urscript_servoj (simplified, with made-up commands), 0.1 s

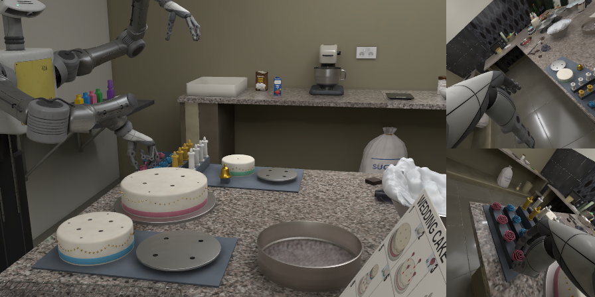R joints 68 43 -71 115 -131 64 -129, 509 7 47, 0 0 -100, 77 64 0, 23, tips 15 31 134, 25 70 135, 7 70 136, -10 43 67. L joints 63 87 -12 116 91 -103 45, 532 415 476, 0 0 -100, -100 0 0, 104, tips 9 10 133, 25 -112 135, 6 -113 135, -11 -113 131. Torso joints 732. Base. Camera 1167 -1494 547, -23 94 -26, 97 23 -1
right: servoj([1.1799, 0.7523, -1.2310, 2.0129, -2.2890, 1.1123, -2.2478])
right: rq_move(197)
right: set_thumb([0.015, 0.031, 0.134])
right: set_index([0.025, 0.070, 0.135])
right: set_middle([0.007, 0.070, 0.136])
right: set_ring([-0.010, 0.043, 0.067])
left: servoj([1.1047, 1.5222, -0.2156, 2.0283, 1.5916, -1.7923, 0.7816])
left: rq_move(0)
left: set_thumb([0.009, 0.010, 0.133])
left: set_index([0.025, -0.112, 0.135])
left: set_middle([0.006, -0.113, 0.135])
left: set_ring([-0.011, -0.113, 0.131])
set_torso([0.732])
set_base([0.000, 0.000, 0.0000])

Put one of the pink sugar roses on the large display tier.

right: servoj([1.1822, 0.7524, -1.2301, 2.0123, -2.2859, 1.1130, -2.2486])
right: rq_move(235)
right: set_thumb([0.016, 0.044, 0.130])
right: set_index([0.025, 0.064, 0.133])
right: set_middle([0.007, 0.062, 0.133])
right: set_ring([-0.010, 0.043, 0.064])
set_base([0.000, 0.000, 0.0004])
